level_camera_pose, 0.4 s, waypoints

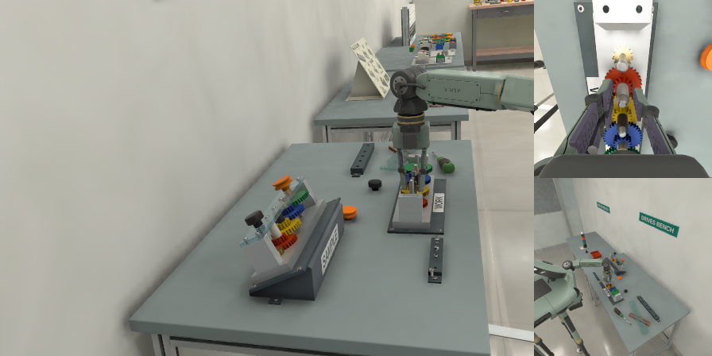R 307 484 1284, 0 100 0, -95 0 31, 28. Base. Camera 568, -4 32 95, 99 11 0
R577621571500600500405500531028 B500500500

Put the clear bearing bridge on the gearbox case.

R577609576500600500405500530065
